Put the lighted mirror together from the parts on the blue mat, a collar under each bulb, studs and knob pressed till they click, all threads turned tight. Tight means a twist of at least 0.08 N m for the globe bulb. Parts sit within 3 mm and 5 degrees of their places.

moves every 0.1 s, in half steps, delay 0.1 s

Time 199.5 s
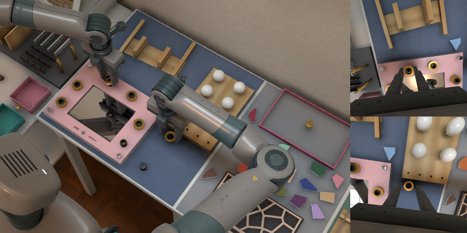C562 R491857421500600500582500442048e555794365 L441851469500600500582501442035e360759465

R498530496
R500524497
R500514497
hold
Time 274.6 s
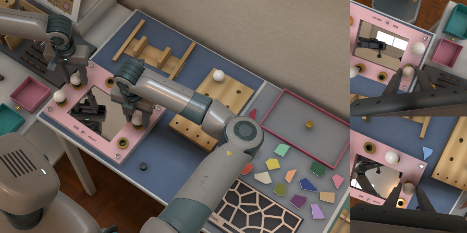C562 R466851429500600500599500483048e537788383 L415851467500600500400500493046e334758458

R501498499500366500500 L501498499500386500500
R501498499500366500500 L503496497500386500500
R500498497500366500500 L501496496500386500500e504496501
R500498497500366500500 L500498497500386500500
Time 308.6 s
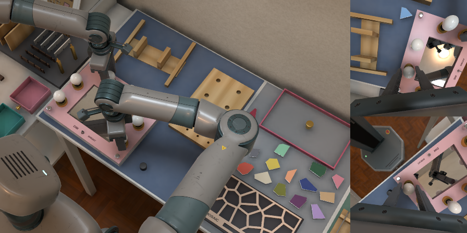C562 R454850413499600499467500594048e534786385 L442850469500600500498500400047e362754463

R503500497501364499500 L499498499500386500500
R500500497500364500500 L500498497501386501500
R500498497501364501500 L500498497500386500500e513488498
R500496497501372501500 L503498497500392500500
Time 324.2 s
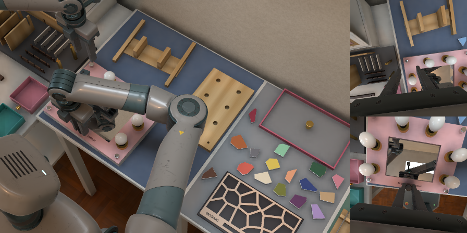C562 R422852423500600500580500440022e503790399 L424834482500600500580500440052e345746458

R499502499
R501504499
R501508499
R501508499
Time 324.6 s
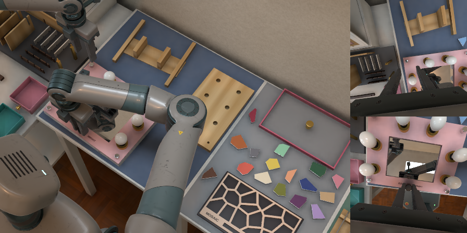C562 R422853424500600500580500440022e503791400 L424834482500600500580500440052e345746458

R500508497
R500496497
hold
hold
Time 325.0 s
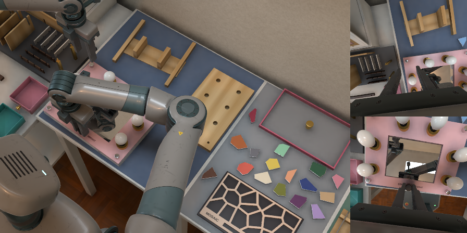C562 R422854424500600500580500440022e503791399 L424834482500600500580500440052e345746458

hold
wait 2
R501494499
R501492499
R500492497
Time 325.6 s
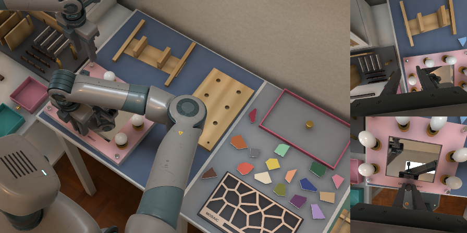C562 R422853424500600500580500440022e503791399 L424834482500600500580500440052e345746458

hold
R500496497
hold
hold
hold
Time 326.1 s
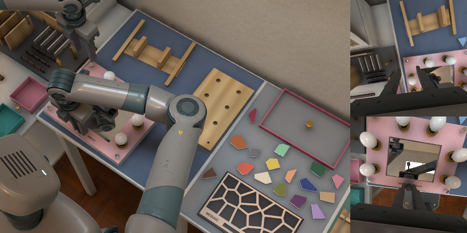C562 R422852424500600500580500440022e503790400 L424834482500600500580500440052e345746458

R503500497
R503502497
R503504497
R500506497
R500508497
R500508497
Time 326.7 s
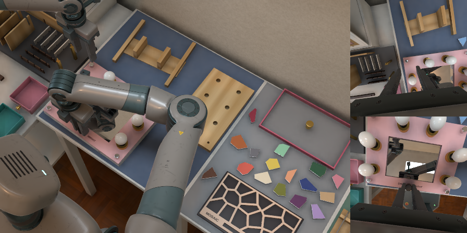C562 R422853424500600500580500440022e503791399 L424834482500600500580500440052e345746458

R500508497
R501508499
hold
hold
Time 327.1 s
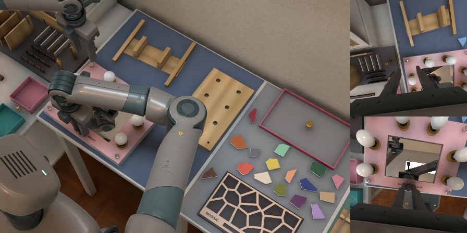C562 R422855424500600500580500440022e503792399 L424834482500600500580500440052e345746458

hold
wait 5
R501500499500500500510
R501500499500500500509
hold
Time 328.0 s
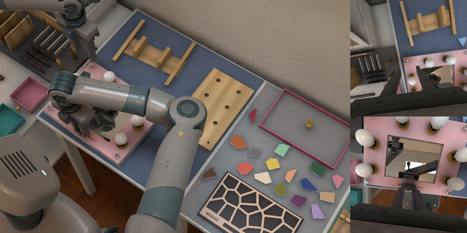C562 R422855424500600500580500440032e503792399 L424834482500600500580500440052e345746458

hold
R500488497
R500474497
R500470497
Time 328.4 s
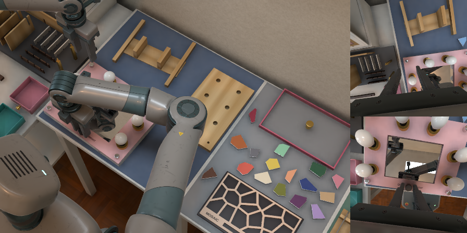C562 R422854424500600500580500440031e503791399 L424834482500600500580500440052e345746458

R500478497
hold
hold
hold
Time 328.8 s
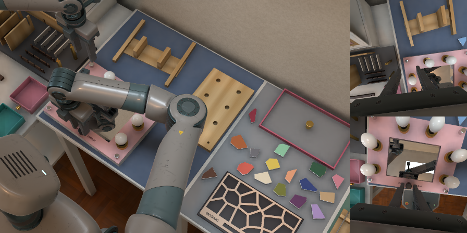C562 R422851424500600500580500440031e503790400 L424834482500600500580500440052e345746458

R503498497500500500470
hold
hold
R500498497
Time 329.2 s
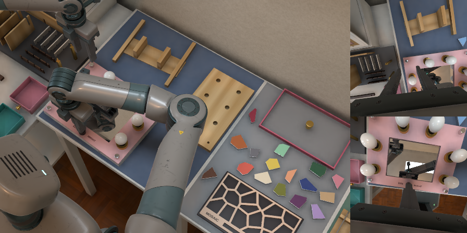C562 R422851424500600500580500440000e503790399 L424834482500600500580500440052e345746458

R500502497
R500508497
R500516497
R501518499
R501522499
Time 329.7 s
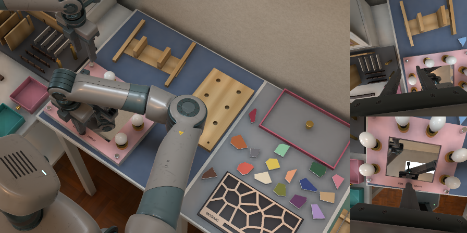C562 R422852424500600500580500440000e503791399 L424834482500600500580500440052e345746458

R501526499
R501528499
R501526499500500500500
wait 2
R504492498
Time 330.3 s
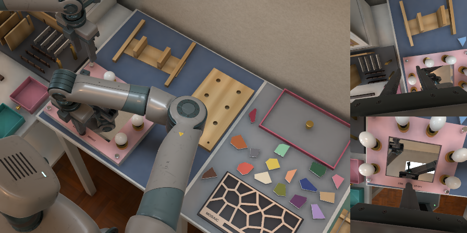C562 R422852423500600500580500440000e503791399 L424834482500600500580501440052e345746459

R510456498
R538428494
R567412488
R597426482
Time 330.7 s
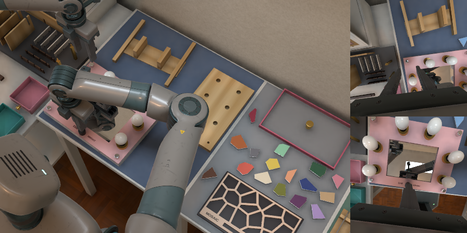C562 R424847424500600500580500440000e505788399 L424835483500600500580500440052e345746459

R608438481e597454463
R614450481e604438456
R615452482499500499540e602436449 Le501502501
R616452481499500499540e597448442
